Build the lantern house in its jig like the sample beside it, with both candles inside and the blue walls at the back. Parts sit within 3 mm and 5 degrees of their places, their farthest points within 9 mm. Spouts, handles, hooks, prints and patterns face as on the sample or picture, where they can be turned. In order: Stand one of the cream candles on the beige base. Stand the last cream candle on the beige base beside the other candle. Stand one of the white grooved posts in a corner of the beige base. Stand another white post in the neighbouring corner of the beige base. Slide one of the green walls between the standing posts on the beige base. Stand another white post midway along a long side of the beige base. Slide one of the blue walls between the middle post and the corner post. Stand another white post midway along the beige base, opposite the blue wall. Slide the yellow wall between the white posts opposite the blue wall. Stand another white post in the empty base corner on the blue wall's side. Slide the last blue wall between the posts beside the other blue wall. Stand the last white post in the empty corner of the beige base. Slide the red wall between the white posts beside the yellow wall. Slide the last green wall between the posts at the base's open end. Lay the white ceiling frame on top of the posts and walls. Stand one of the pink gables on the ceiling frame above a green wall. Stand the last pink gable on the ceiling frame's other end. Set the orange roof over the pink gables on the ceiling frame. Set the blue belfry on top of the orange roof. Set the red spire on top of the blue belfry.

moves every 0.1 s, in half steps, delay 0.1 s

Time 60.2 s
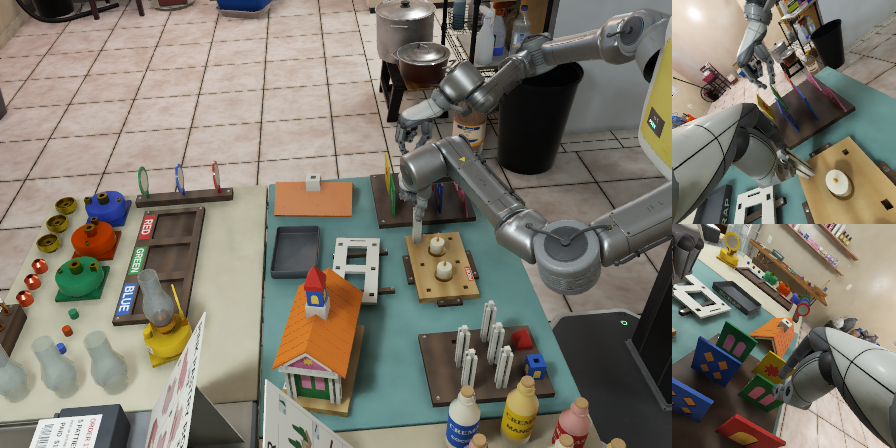C539 R541714588488599500401488495003t516537634i517565636m506547581r489544572e637679650 L539717528502600501507501400009t516467634i517433636m507451567r489454560e590670433

L503494497t499507500i499491500m500501505r500501505
L504484498m500501509r500501507
L504472498r500501506
L502458499m500499504r500501505
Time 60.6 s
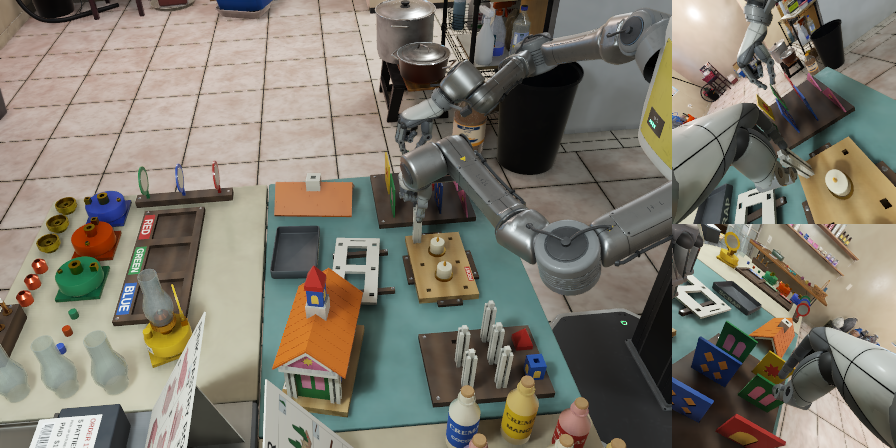C539 R541714588488599500401488495003t516537634i517565636m506547581r489544572e637679651 L539715528502600501507501400019t515474634i516424636m507453576r489455567e590668432

L503450497m500500502r500501504e489468496
L507452482m500500502
L515460460t500498500i500503500m499500503
L526472434500502500500t500497499i500504499
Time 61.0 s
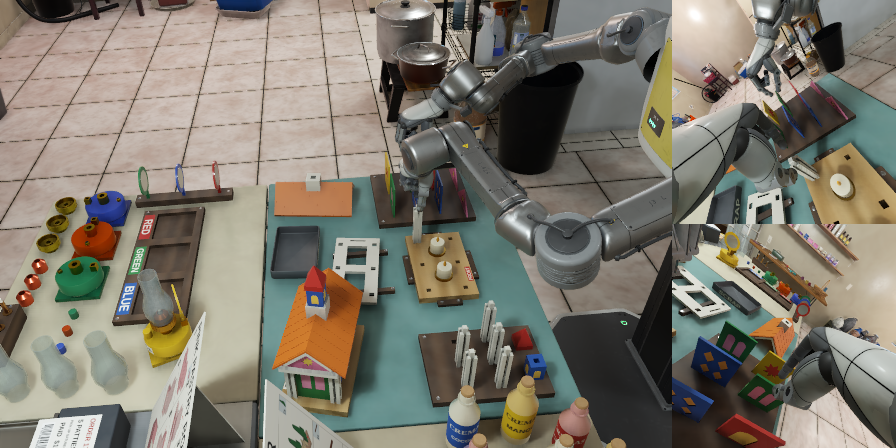C539 R541714588488599500401488495003t516537634i517565636m506547581r489544572e637679650 L540705524501600501508501400019t515474634i516424636m507453578r489456571e589663427

L534482413t501490498i502510498m500500499r500500498
L537492401t500501500i500501500m500500501r500500501
L538498396500500500500t500496499i501505499m501500500r500501500
L538502398t499504501i499497501m500500502r500500501
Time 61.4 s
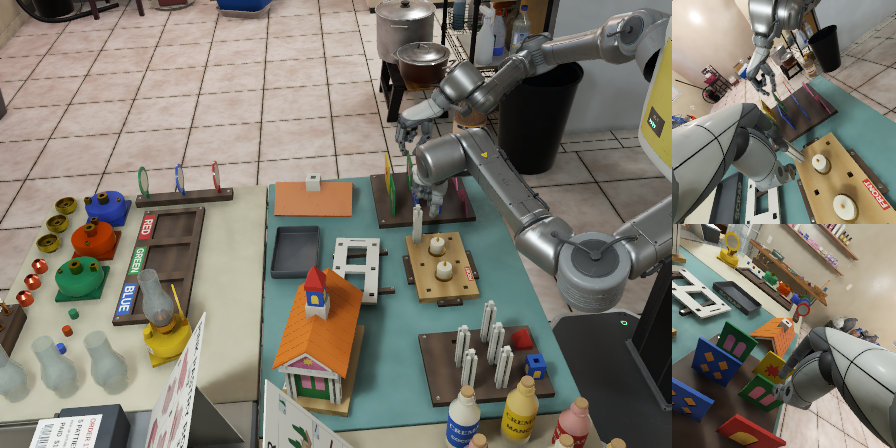C539 R541714588488599500401488495003t516537634i517565636m506547581r489544572e637679650 L546703507501600501507501400013t515470633i517429635m507453579r489456571e597663409

L538502398
L538504396499502498500
L539504395
L539504395498502501500
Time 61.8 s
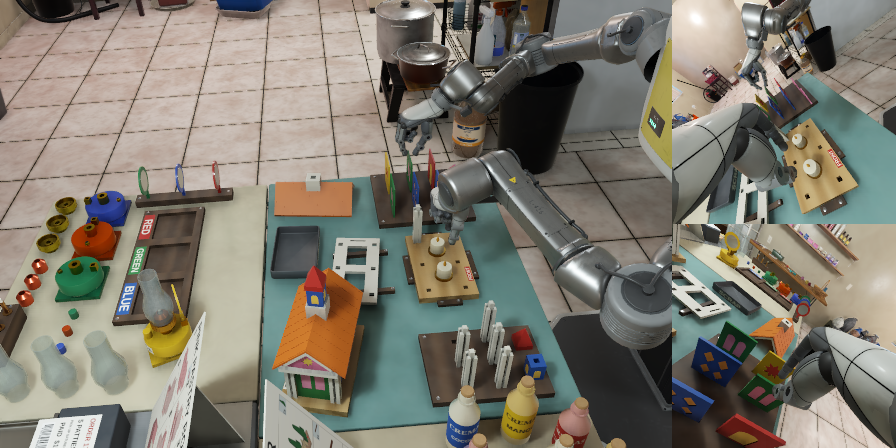C539 R541714588488599500401488495003t516537634i517565636m506547581r489544572e637679651 L554704483500600501506501400016t515472634i516427636m507453580r489456571e609662391

L539502395
L538504396e566476436
L538506398e568470440
L534510409
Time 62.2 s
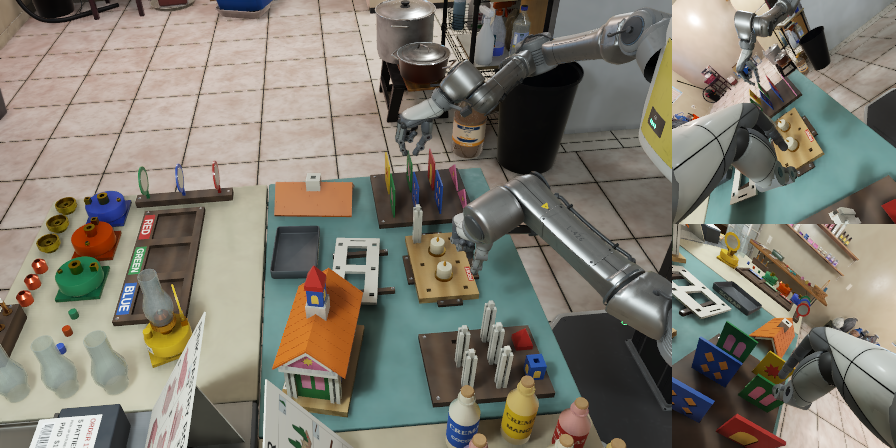C539 R541714588488599500401488495003t516537634i517565636m506547581r489544572e637679651 L561704464499600500506500400016t515472634i516427636m507453580r489456571e624657377

L529514422
L519518448
L510522474t500499500i500502500
L505532491t501495500i500505500
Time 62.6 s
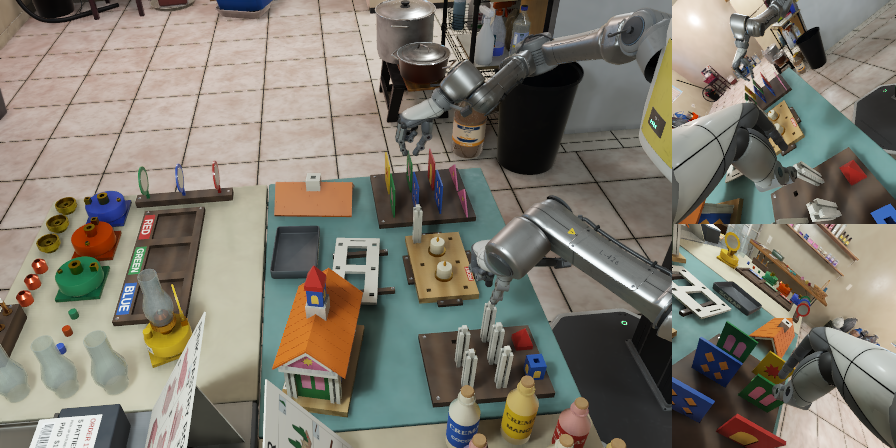C539 R541714588488599500401488495003t516537634i517565636m506547581r489544572e637679650 L566708450500600501506501400016t515472634i516427636m507453580r489456571e633655371

L502540499i500505500
L502538499i500506500
L502530499t500497500i500506500
L503516501t501497501i501506500
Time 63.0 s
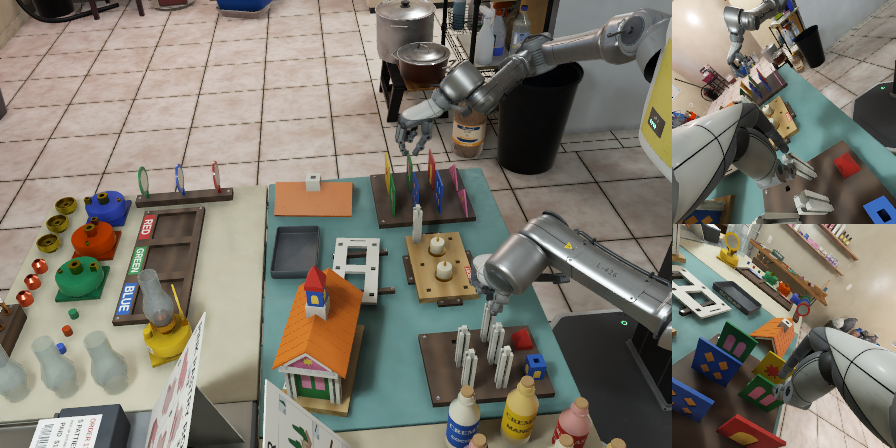C539 R541714588488599500401488495003t516537634i517565636m506547581r489544572e637679650 L566716450500600500506500400008t516467634i517434636m507453580r489456571e634659372

Lt500501500i500502499
Lt500493498i501508497m500500499r500500499
L502500499t501485495i502515494m500500496r500500497
Lt502479493i503518493
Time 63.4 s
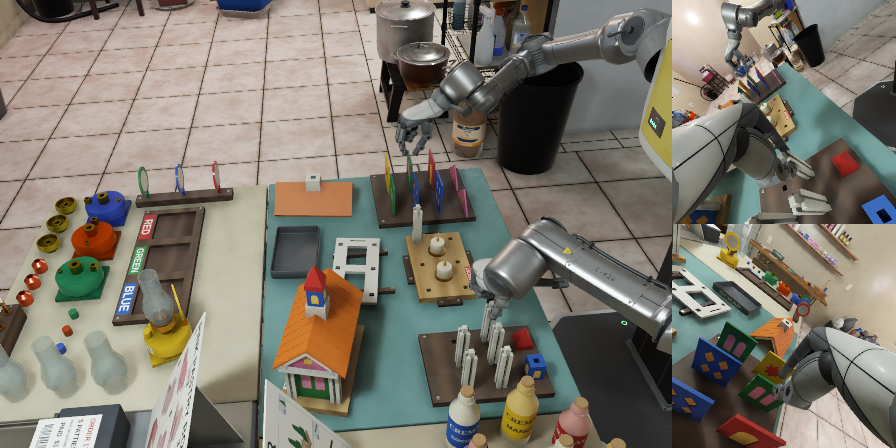C539 R541714588488599500401488495003t516537634i517565636m506547581r489544572e637679650 L566717450500600500506500400006t516467634i517437635m507453579r489456570e634659372

Lt502481493m500500496r500500497
Lt502481494i503518493m500500497r500500497
L501498502t501482494m500500497r500500497
Lt501482494m500500497r500499497
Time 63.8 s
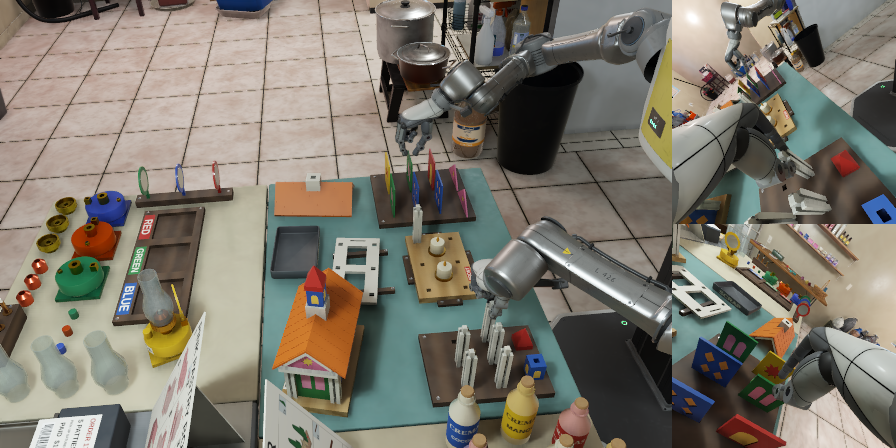C539 R541714588488599500401488495003t516537634i517565636m506547581r489544572e637679650 L566717450500600500506500400005t516466634i517437635m507453575r489456566e634659372

Lt501481494m500500497r500499497
Lt502481494m500500497r500499497
Lt502481494m500500497r500499497
L502492499t502481494m500500497
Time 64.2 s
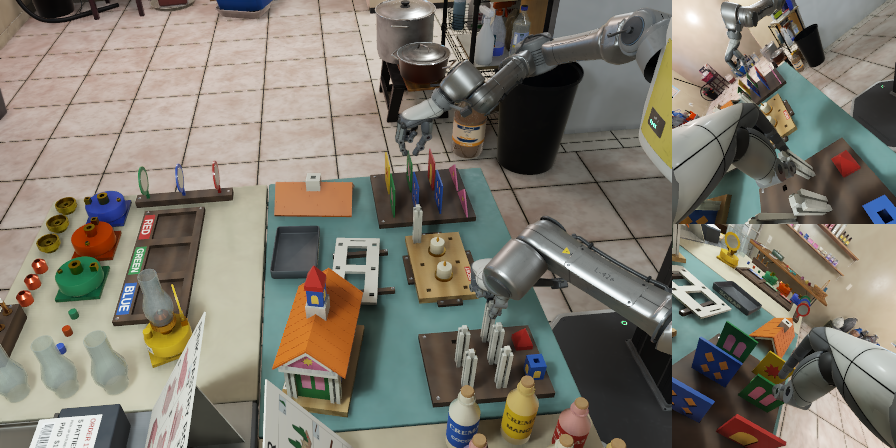C539 R541714588488599500401488495003t516537634i517565636m506547581r489544572e637679650 L566717450500600500506500400005t516466634i517437635m507452571r489455562e634659372

L502482499t502481494m500499497r500499498
L502476504t502481494r500499499
L503476512t502481494
L500478530t502481494
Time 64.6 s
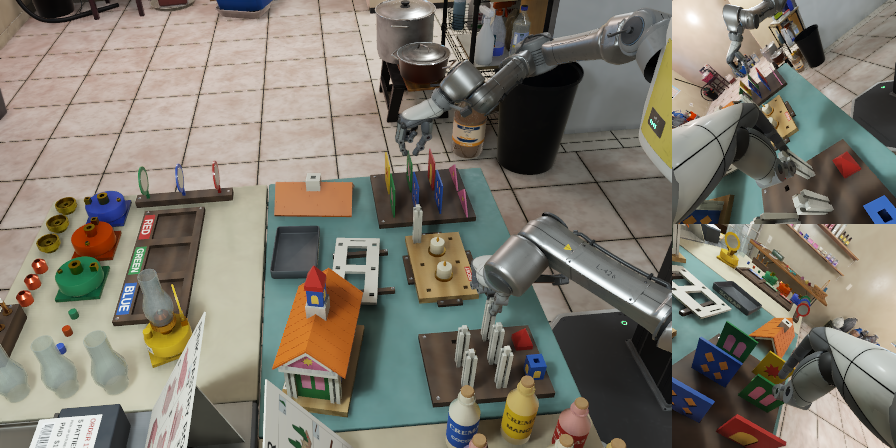C539 R541714588488599500401488495003t516537634i517565636m506547581r489544572e637679650 L566714450500600500506500400005t516466634i517437635m507451568r489454560e633658372

L496480556t502481494
L494484581t502481494
L493488599t502481494
L494490605t502481494
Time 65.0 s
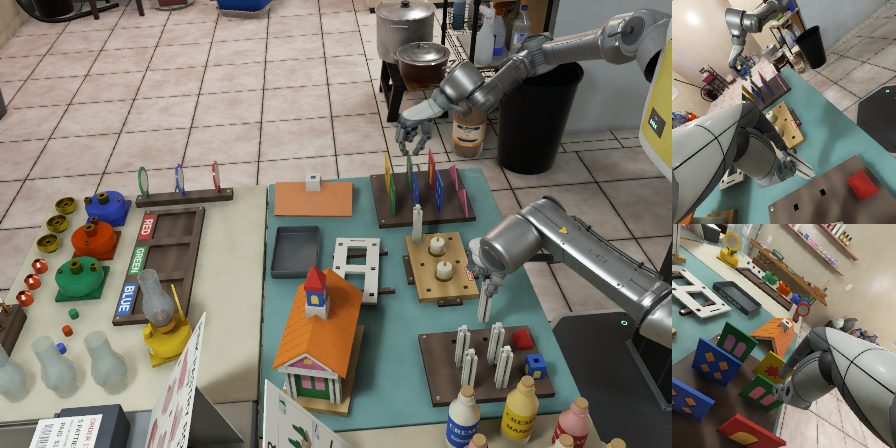C539 R541714588488599500401488495003t516537634i517565636m506547581r489544572e637679650 L565710464500600500506500400005t516466634i517437635m507451568r489453560e624661379

L494492605t502481494
L494494605t502481494
L494494605t502481494
L494492605t502481494
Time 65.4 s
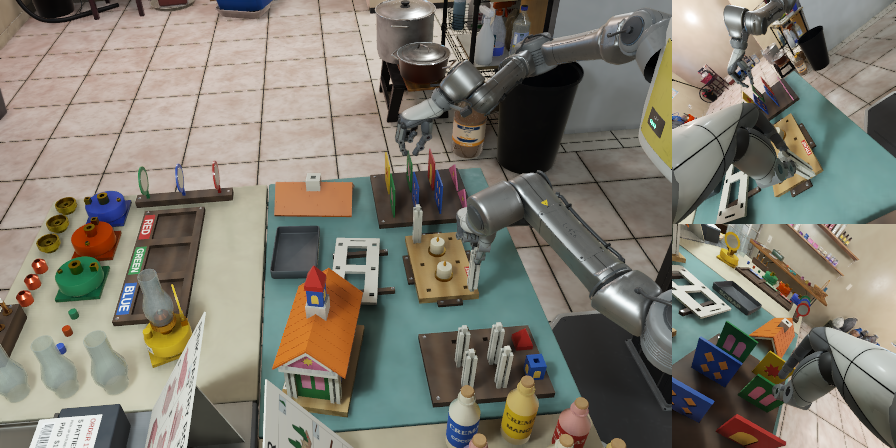C539 R541714588488599500401488495003t516537634i517565636m506547581r489544572e637679650 L563709486500600500506500400005t516466634i517437635m507451568r489453560e611666392

L494494605t502481494
L494494605t502481494
L493494604502500499500t502481494
L494498601t502481494
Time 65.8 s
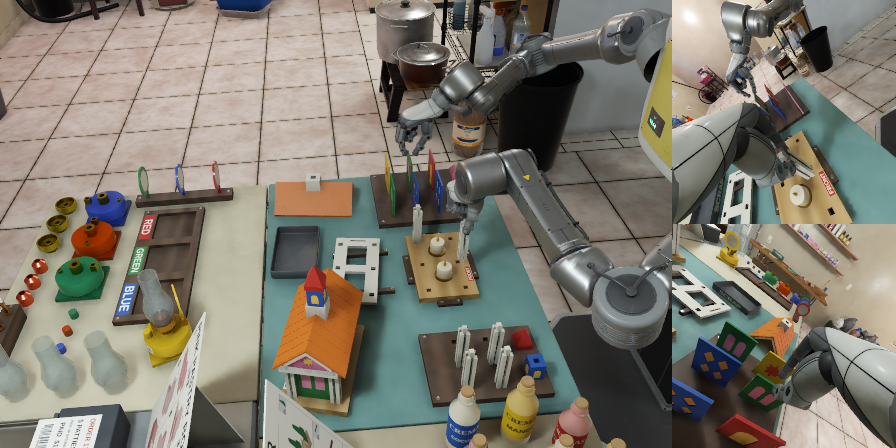C539 R541714588488599500401488495003t516537634i517565636m506547581r489544572e637679650 L561708509501600500506500400005t516466634i517437635m507451568r489453560e599669410

L495502594t502481494
L496506576t502481494
L497510549t502481494
L500516524t502481494
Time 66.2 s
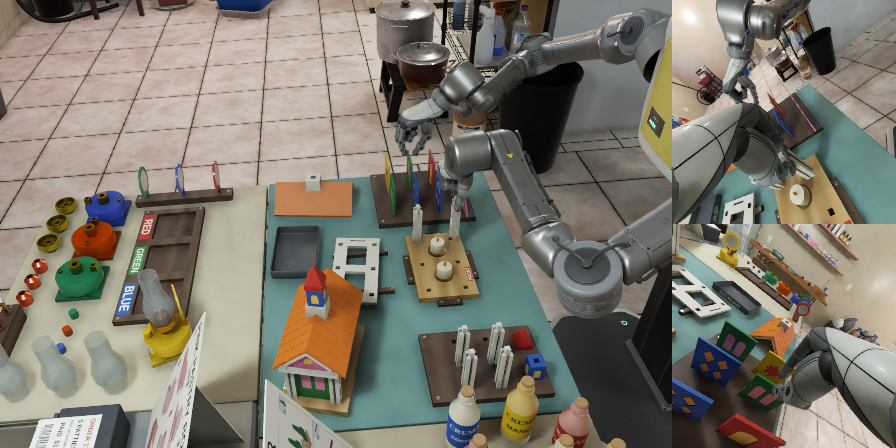C539 R541714589488599500401488495003t516537634i517565636m506547581r489544572e637679650 L560709528502600500505500400005t516466634i517437635m507451568r489453560e594671424

L501518506t502481494
L502514499t502481494
Lt502481494
L502500499501498502500t502481494
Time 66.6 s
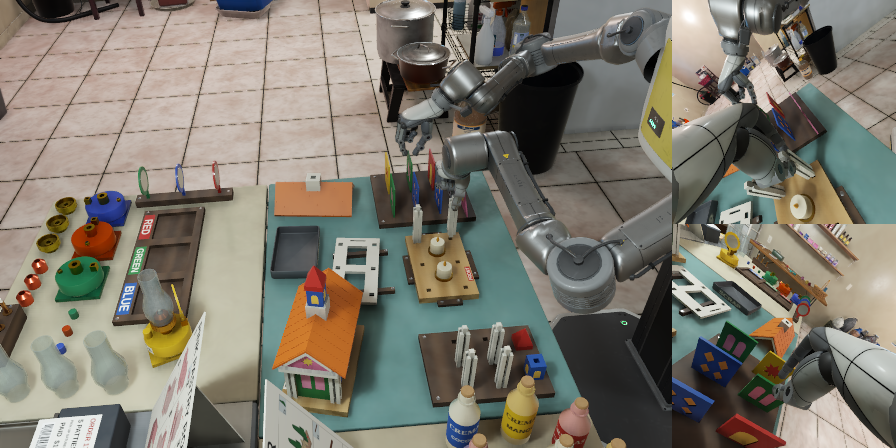C539 R541714588488599500401488495003t516537634i517565636m506547581r489544572e637679650 L560713529501600500506500400005t516466634i517437635m507451568r489453560e594673425

Lt502481494
Lt502481494
Lt502481494
Lt502481494
Lt502481494
L503498497t502481494
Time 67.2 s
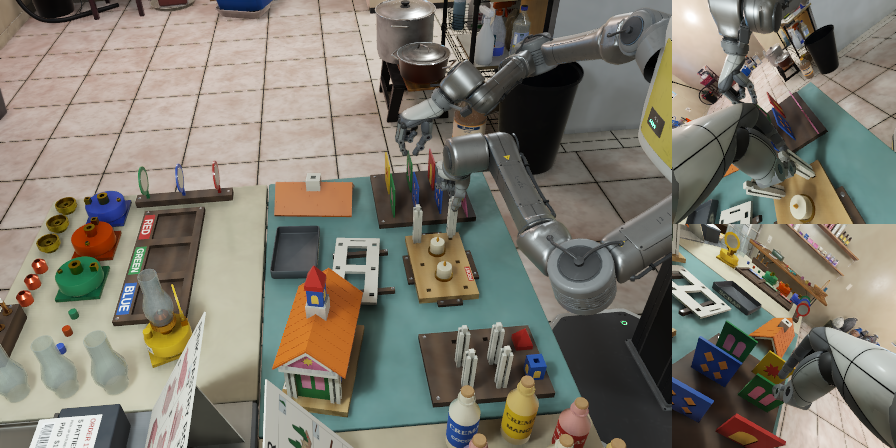C539 R541714588488599500401488495003t516537634i517565636m506547581r489544572e637679650 L560713529501600500506500400005t516466634i517437635m507451568r489453560e594673425

Lt502481494i503518494
Lt502481494
L501498497t502481493i503518493
Lt502482494
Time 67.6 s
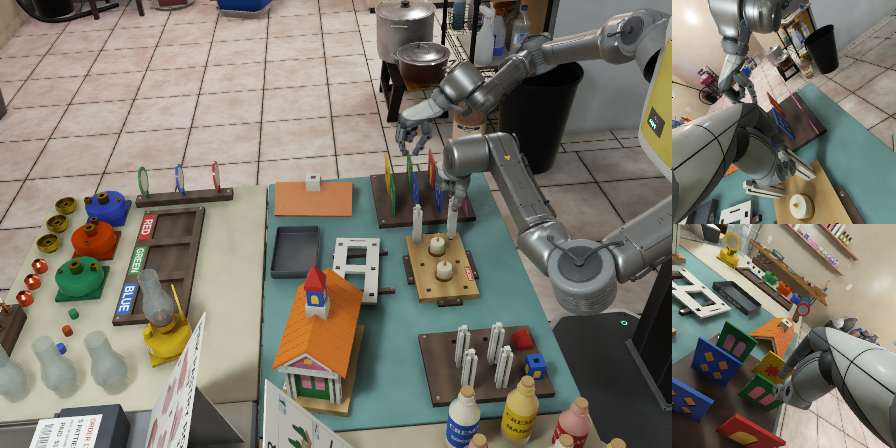C539 R541714588488599500401488495003t516537634i517565636m506547581r489544572e637679650 L560713529501600500506500400005t516465634i517437636m507451568r489453560e594673425

Lt502482494
Lt502481494
Lt502481494
Lt502481494
Lt502481494
Lt502481493
Lt502481493
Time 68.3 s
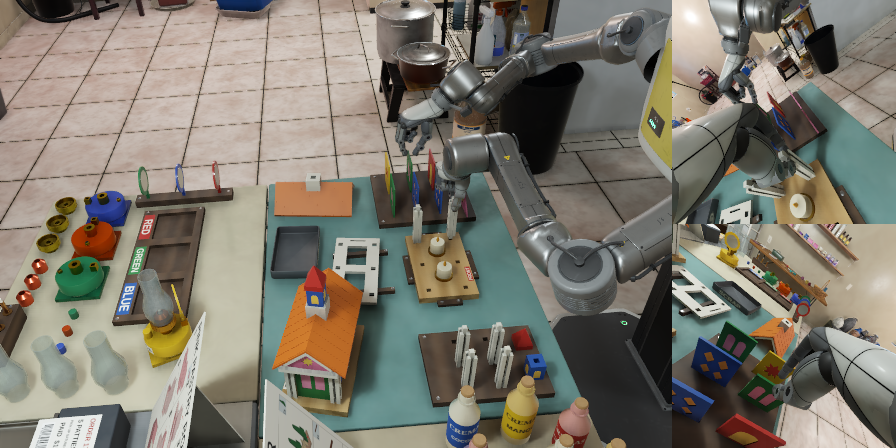C539 R541714588488599500401488495003t516537634i517565636m506547581r489544572e637679650 L560713529501600500506500400005t516465634i517437635m507451568r489453560e594673425

Lt502481493
R502504499 L503498497502500499500t502482494
R500512500t500501500i500498500 L503500497504498498500t502482494
R502524499t501504500i501495500 L501500497506498499500t502482494
